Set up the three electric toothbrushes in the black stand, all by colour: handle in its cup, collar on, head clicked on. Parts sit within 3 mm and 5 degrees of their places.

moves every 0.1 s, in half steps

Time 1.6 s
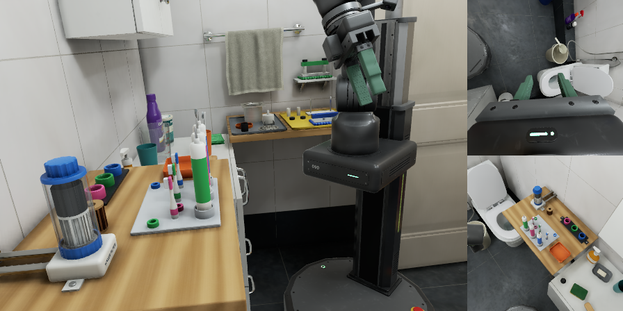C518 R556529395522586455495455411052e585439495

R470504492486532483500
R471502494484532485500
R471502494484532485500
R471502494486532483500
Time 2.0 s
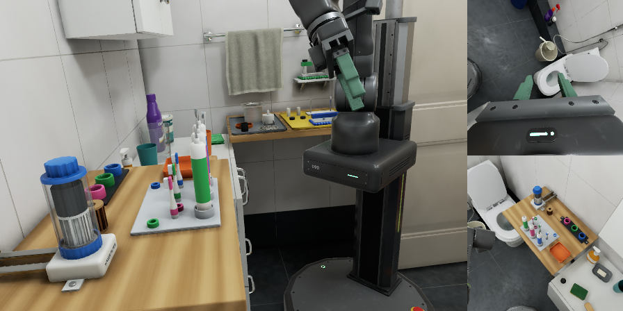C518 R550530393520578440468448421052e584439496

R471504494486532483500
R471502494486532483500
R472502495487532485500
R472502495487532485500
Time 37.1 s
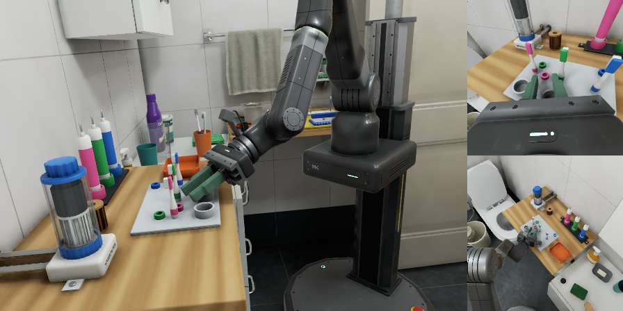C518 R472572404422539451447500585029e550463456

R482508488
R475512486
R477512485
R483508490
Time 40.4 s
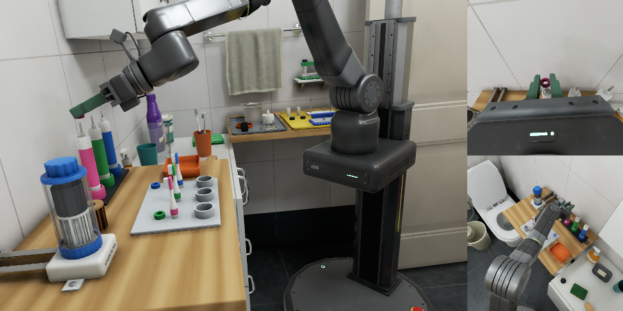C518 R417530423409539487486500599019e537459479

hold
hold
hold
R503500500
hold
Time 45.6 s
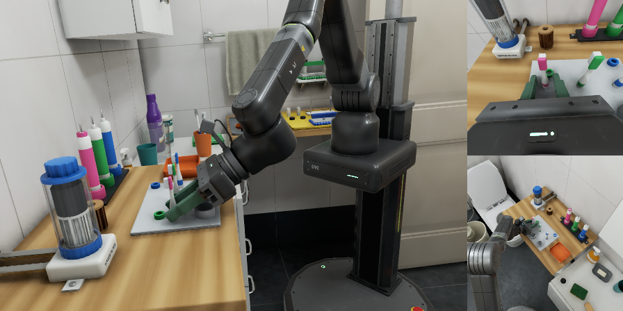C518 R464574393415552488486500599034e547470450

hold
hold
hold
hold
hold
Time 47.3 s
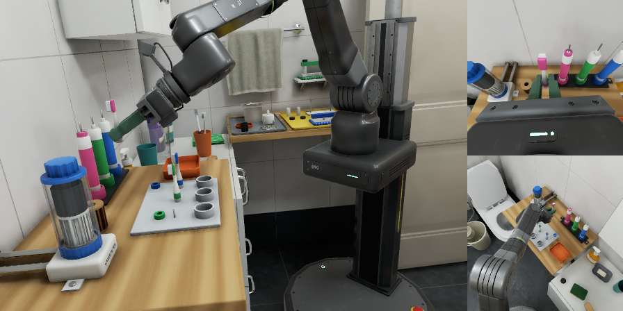C518 R437539411415552488487500599013e543457473

R430438546
R428444547498500501500
R428454544
R437478536
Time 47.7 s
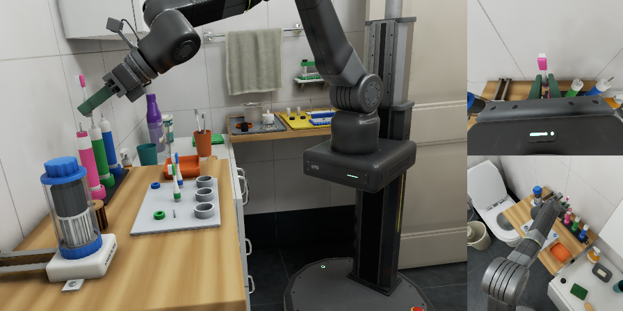C518 R421528420415552488487501599013e538457480

R453500527
R475508513
R491506504
hold
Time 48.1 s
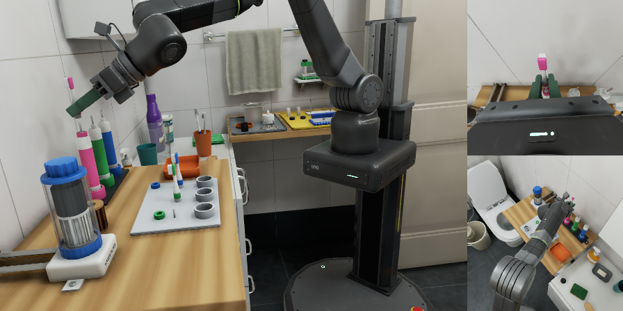C518 R416530423415552488486501599013e534460482

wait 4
R504498499
hold
R504498499
hold
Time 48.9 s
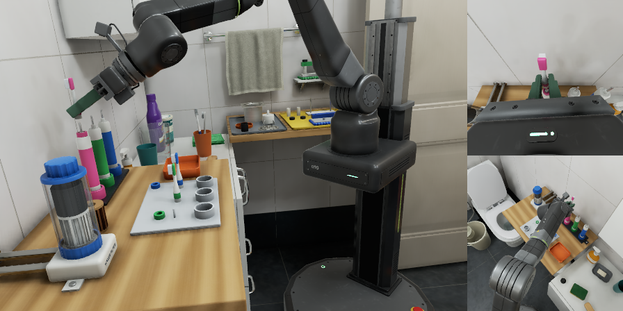C518 R416530423415552488487501599013e534460481

hold
R503504500502502499500
R501510502503502500500
R501516502
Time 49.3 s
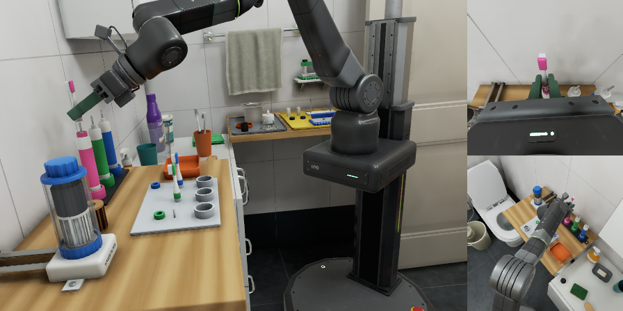C518 R416532423415552490487499599013e534460481

R503520500
R503522500
R503522500
R503528500
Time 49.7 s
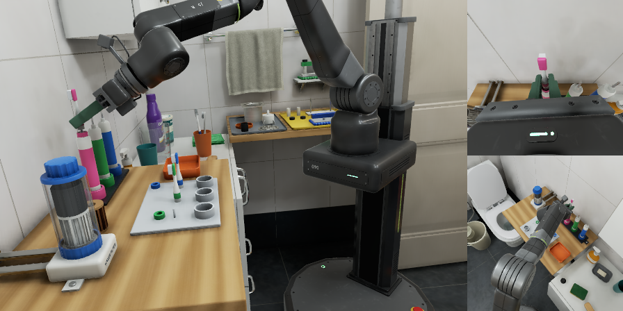C518 R416536423415551489487500599013e532462480

R502526499
R503530500
R503530500
R503522500
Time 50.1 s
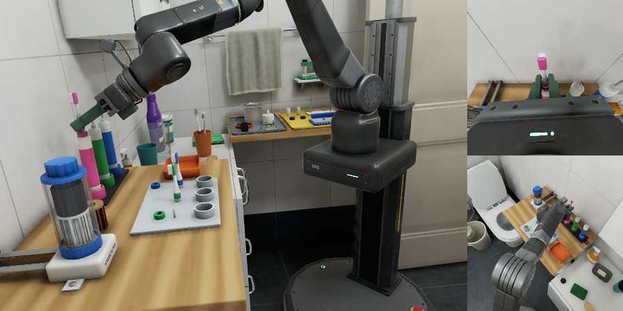C518 R416537423414550489487500599013e532462479

hold
hold
R500512500
R500502500501500494521
R500500500
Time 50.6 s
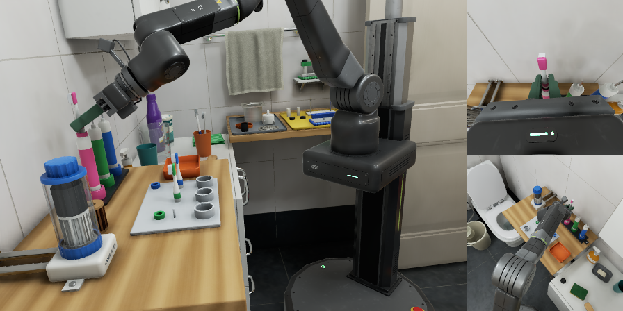C518 R416537423415551489487499599013e532462479

R503500500
hold
hold
hold
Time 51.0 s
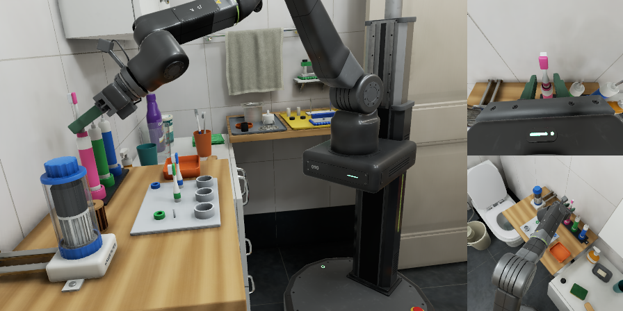C518 R416537422415552489487499599034e532462479

R504496502
R517494503
R537494503500502500500
R565504490500506500500
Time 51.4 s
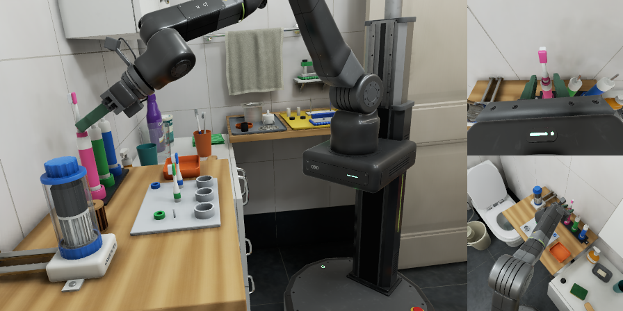C518 R421537423415552490488500599034e534460480

R583518475499508498504
R587532457500510497500
R582538443500514497500
R575544433499516496500
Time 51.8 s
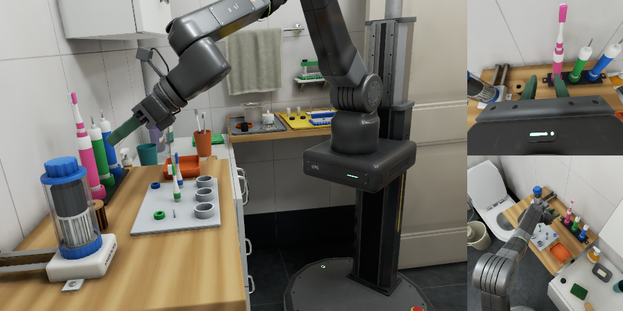C518 R439544412416554497497500600038e542459473

R570548432499514496500
R566554438500514497500
R567560442500514497500
R567568449499512496500
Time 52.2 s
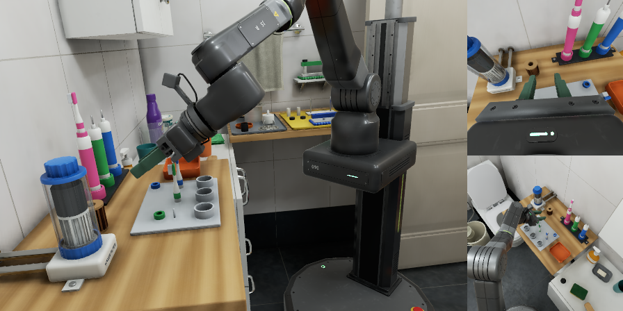C518 R451555400417555505506500600038e544465459

R565572460499512496500
R554564476500508497500
R539548486500506497500
R524528495
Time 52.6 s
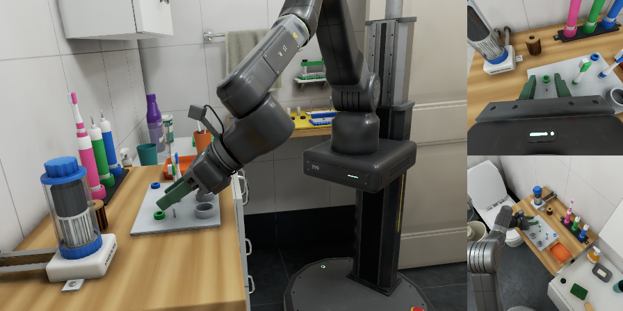C518 R464569394419558511513500599038e546472449

R513516501
hold
hold
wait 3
R498498504
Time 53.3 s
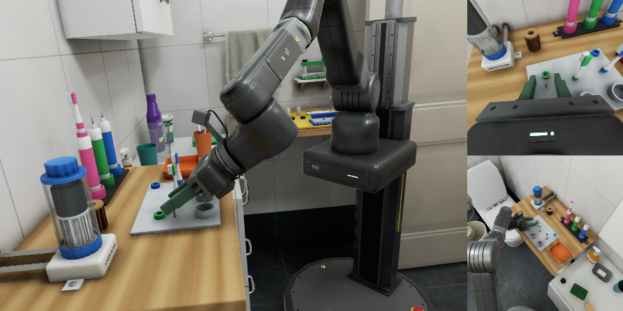C518 R464571394419558511513500599038e546472448

hold
hold
hold
R491506504
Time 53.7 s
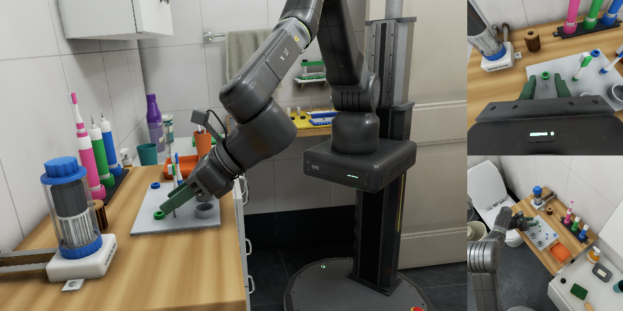C518 R464571394419558511513500599038e546472448

R481512504
R473518507498500501500
R473518507
R481512504
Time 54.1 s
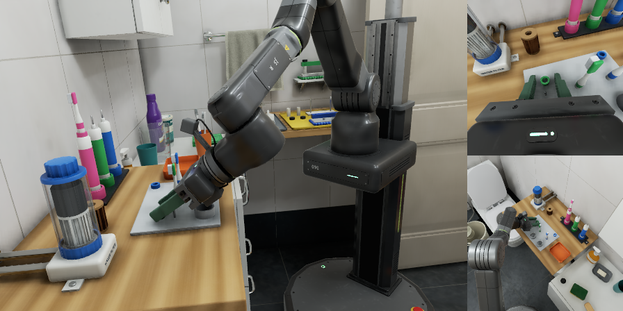C518 R458575395419557511513500599038e542475448

R491504501500500500462
R497502502
R500500503
hold
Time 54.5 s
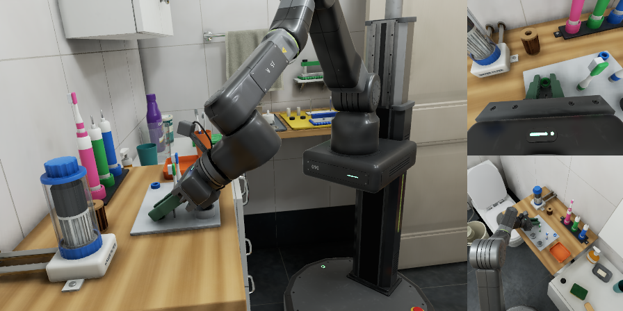C518 R457575395419557511513500599020e541476447

hold
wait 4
R501490502
R498478504
R485456516500498500500
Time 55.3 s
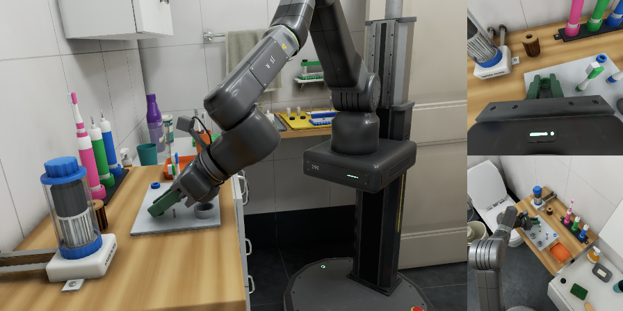C518 R457572395419558511513500599019e542475448

R468436531500496500500
R451422545500494500500
R441420552500494500500
R439422556498494501500
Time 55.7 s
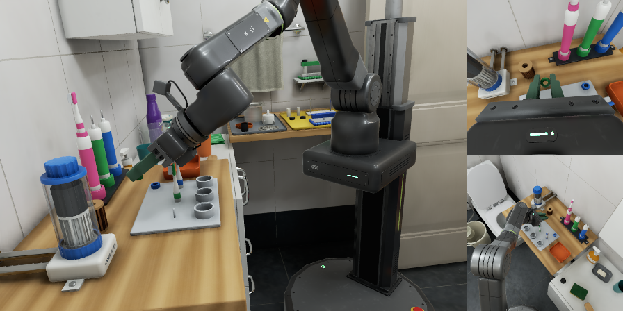C518 R446556405419558507509500600019e541467459

R440424561498492501500
R441426565501490502500
R443428568501490502500
R447432573500492500500
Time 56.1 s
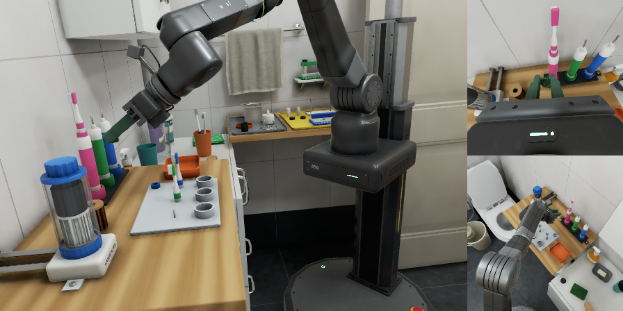C518 R433541418418557502502500600019e540460472

R447436577500492500500
R448444582498492501500
R448454582498494501500
R452472570500496500500
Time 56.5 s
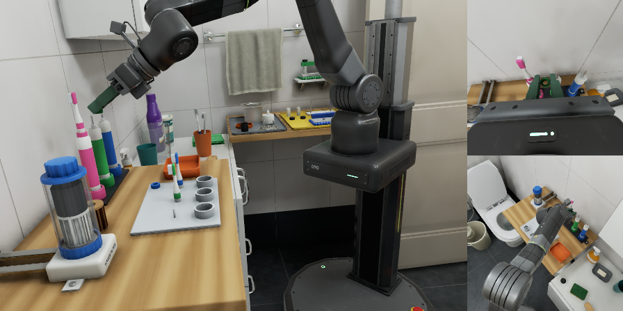C518 R423531434418557498498501600019e539455485

R457492550500496500500
R472506525
R487508509
R498504501
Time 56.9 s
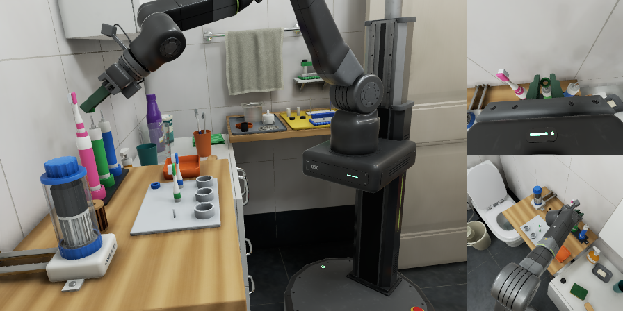C518 R415531441418557496496501600019e535457489

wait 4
R504498499
hold
R504498499
hold
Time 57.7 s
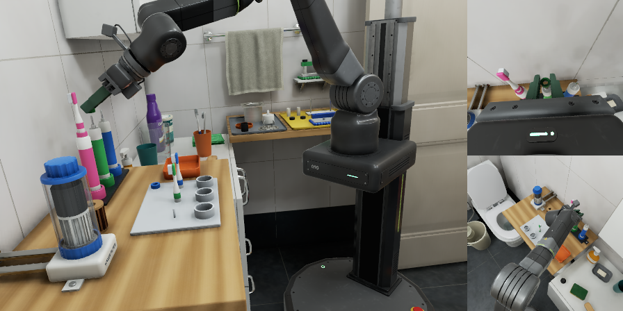C518 R416531440418557496496501600019e535457488

hold
R503502500503500500500
R503508500
R503518500
R503528500
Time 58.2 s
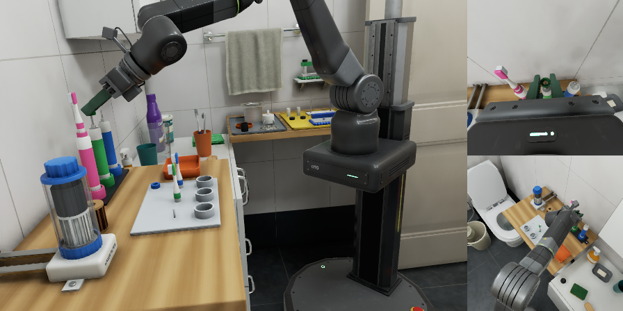C518 R416533440418557497496499600019e535457488

R503532500
R503532500
R503524500
R503514500
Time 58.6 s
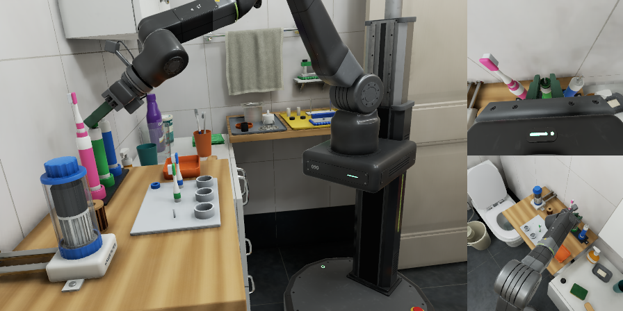C518 R416540440418557497496499600019e533459487

R503510500
hold
hold
R503502500500498500519
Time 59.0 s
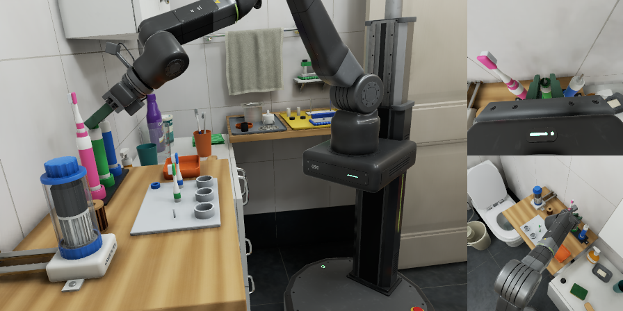C518 R416540440418557497496499600019e532459486

R503500500
R503498500
hold
hold
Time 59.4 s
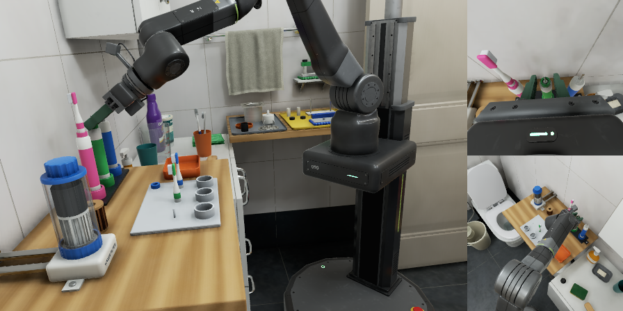C518 R416540440418557496495499600039e533459487

R506496501
R517494500
R535492497
R563494489
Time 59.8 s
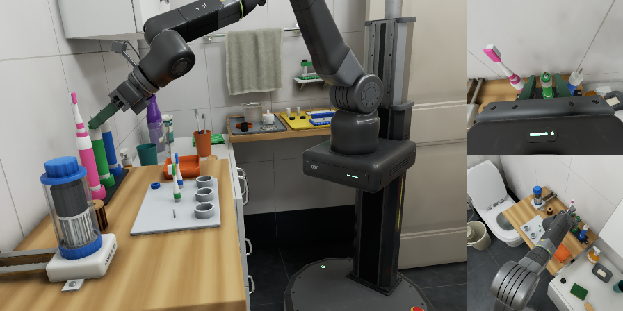C518 R421539440418557496495500600038e535457487

R588498481
R599504473500500503500
R600512467500500503496
R598518461501500502500
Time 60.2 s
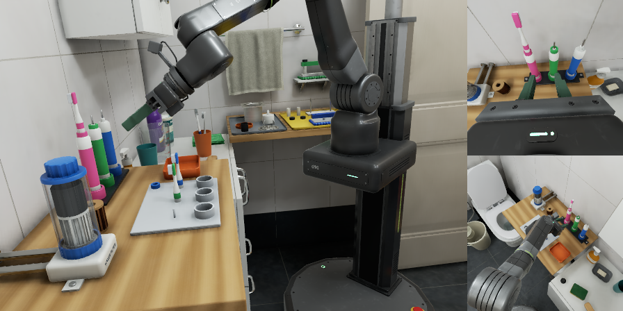C518 R442541434417555496495500600038e547451485

R597522457501500502500
R593526455500500503500
R589532453500500503500
R581542449500500503500
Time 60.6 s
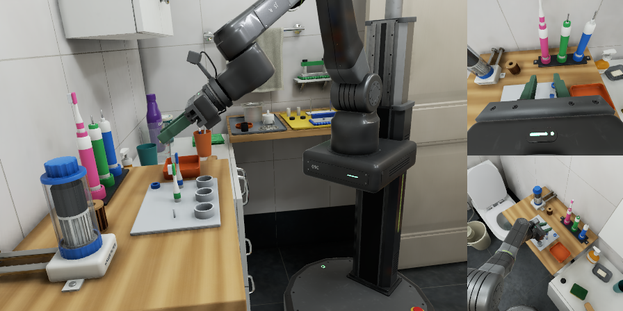C518 R461548423416553495494500600034e555450479

R573554447500500503500
R555568450
R537576456500498503500
R515570467
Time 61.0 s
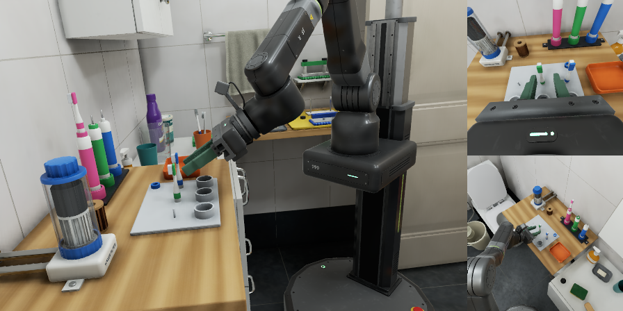C518 R471563413414552495493500600034e555456465

R502556482
R496534495
R497516500500500500500
R498504501
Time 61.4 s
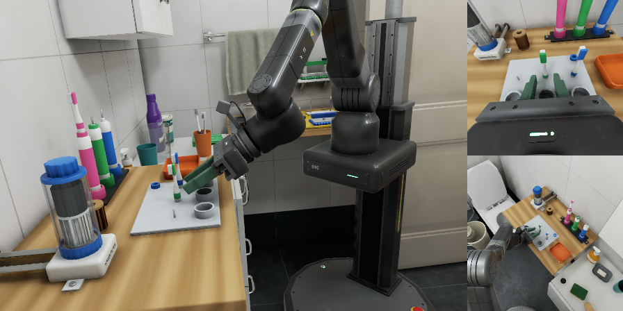C518 R471570411414551495494500600034e552461459

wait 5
R500498503
hold
hold
hold
R488504501
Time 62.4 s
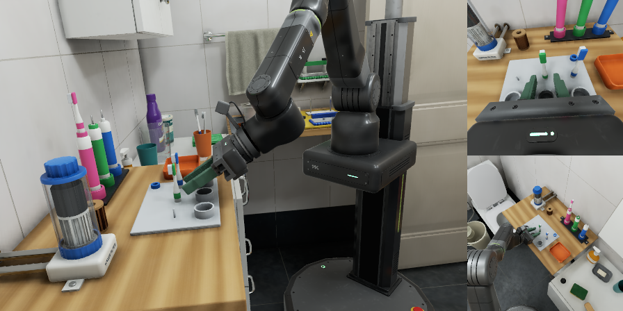C518 R470570411414551495494500600034e551461459

R477512499
R470518499
R470518502
R477512502
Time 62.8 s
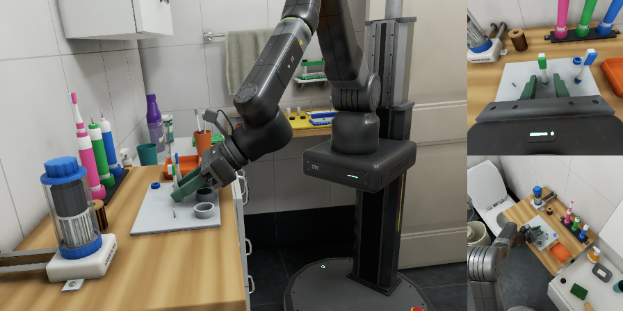C518 R464574411414552495494500600034e547465457

R488506501498500501466
hold
hold
hold
